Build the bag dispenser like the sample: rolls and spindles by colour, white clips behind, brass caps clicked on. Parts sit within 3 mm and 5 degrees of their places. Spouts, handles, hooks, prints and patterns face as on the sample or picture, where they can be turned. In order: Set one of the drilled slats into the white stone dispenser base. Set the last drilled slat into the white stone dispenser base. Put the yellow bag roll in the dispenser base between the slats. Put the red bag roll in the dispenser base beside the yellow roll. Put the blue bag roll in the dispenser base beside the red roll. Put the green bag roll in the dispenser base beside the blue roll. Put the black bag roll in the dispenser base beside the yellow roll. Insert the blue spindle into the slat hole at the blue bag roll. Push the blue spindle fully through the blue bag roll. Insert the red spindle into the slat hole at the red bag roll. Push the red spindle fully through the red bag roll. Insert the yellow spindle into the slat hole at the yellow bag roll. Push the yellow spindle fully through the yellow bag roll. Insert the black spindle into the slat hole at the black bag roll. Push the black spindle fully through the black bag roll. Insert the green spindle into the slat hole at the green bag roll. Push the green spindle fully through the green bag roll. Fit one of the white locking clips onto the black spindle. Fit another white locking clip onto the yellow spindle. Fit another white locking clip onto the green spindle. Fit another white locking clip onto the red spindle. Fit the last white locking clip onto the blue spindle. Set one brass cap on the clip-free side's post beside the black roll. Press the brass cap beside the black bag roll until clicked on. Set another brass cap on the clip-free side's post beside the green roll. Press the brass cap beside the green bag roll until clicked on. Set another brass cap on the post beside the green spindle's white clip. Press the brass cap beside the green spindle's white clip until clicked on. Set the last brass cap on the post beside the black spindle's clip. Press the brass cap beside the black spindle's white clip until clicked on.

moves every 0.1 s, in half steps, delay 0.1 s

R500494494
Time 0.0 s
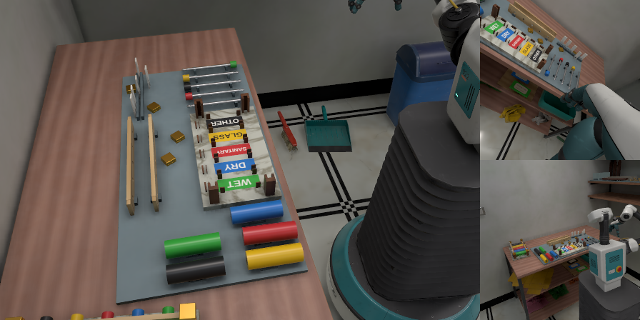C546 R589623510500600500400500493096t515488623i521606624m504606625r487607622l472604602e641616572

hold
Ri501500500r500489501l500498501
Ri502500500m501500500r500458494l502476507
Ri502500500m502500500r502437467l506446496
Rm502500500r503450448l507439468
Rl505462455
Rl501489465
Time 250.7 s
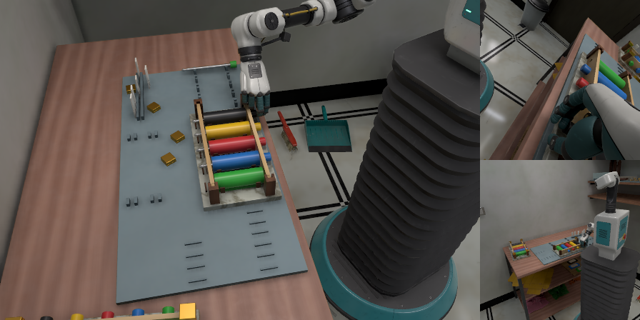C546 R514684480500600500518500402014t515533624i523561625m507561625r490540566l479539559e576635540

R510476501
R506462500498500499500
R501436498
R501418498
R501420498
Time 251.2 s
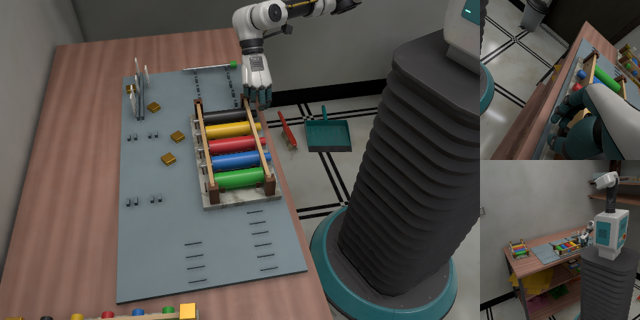C546 R515674481501600500518500402014t515533624i523561625m507562625r490540566l479539559e573626547

R503440497
R503466497
hold
R501496498
hold
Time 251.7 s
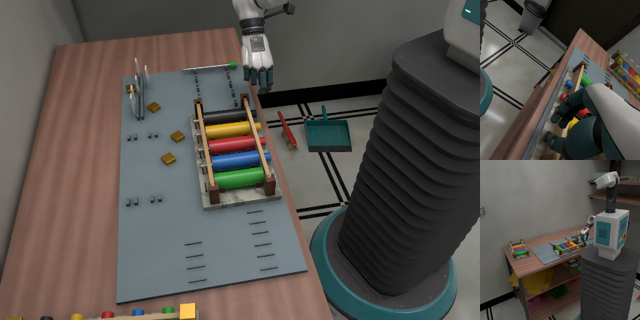C546 R515664481501600500518500402014t515533624i523561625m507562625r490540566l479539559e570619551

hold
B499499501
B495497504
B490493509
B485488514
B480484519
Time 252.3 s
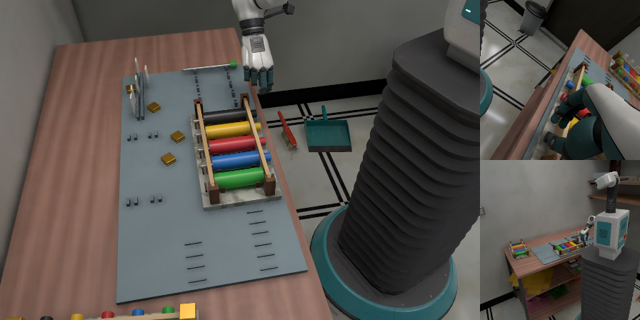C546 R516664481501600500520500402014t515533624i523561625m507562625r490540566l479539559e570619554

B476481523
B472479526
B469476529
B466474532
B465472534
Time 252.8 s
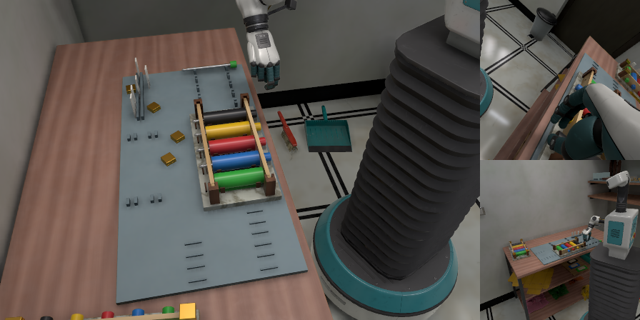C546 R521664487501600500530500405014t515533624i523561625m507562625r490540566l479539559e567619565

B464472534
B464472534
B464472534
B465473533
B467474531
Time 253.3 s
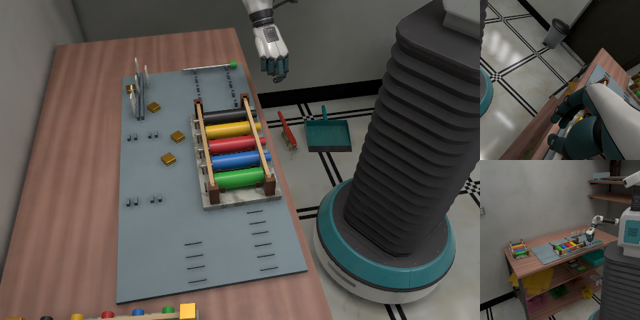C546 R526664495501600500542500409014t515533624i523561625m507562625r490540566l479539559e562619578

B471477527
B474480524
B478483521
B482487517
B487491512
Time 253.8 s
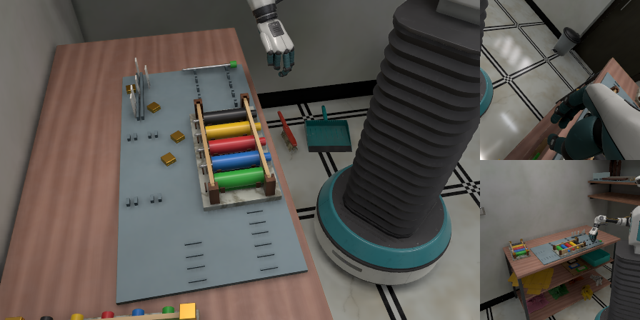C546 R529664501501600500549500413014t515533624i523561625m507562625r490540566l479539559e558619586

B492494507
hold
hold
hold
hold
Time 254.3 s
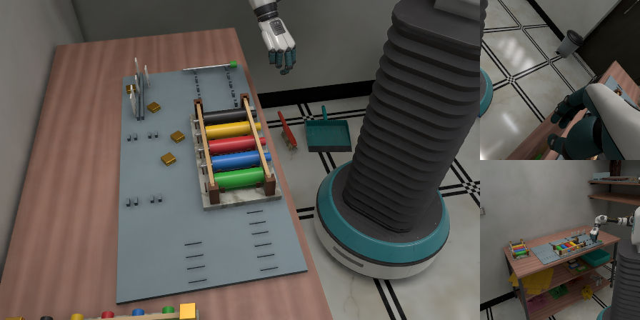C546 R529664502501600500551500414014t515533624i523561625m507562625r490540566l479539559e557619587

hold
hold
R483502514502504501500
R462510528503508503500t500498500i500501500m500501500
R437518546505512504500
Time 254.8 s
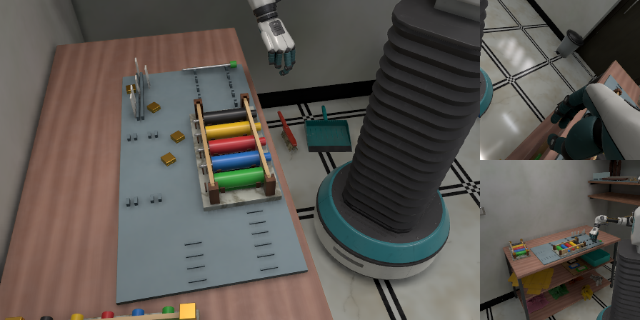C546 R527665504501600501549500413014t515533624i523561625m507562625r490540566l479539559e557616589

R421524558507516504500
R410526565509518505500
R410524565509518505500
R411524566509518505500
R411526566509518505500
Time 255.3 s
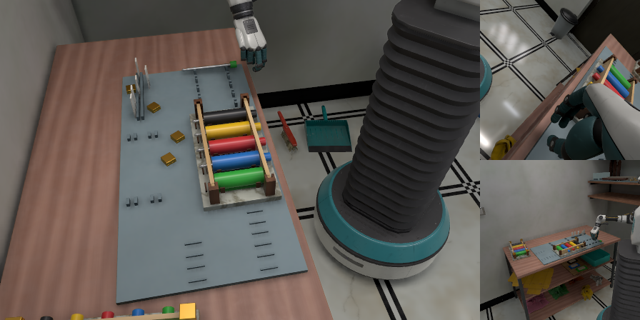C546 R506672519498600507537507407017t515531624i523562625m507563625r490540566l479539559e555613589

R411526566509518505500
R410524565509518505500
R415524562509516502500
R425522554509514502500
R444516541506512502500
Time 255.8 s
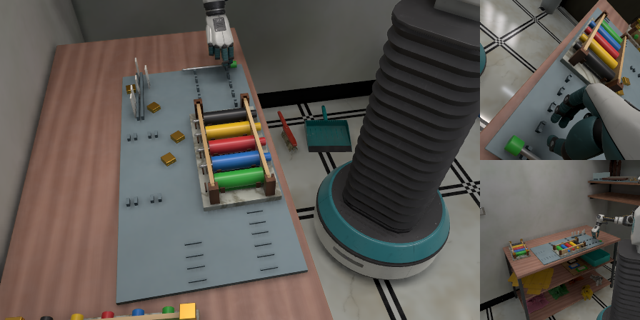C546 R484679537498599514522514403017t515531624i523562625m507563625r490540566l479539559e551619576

R461510530506508502500
R481502516
hold
hold
hold
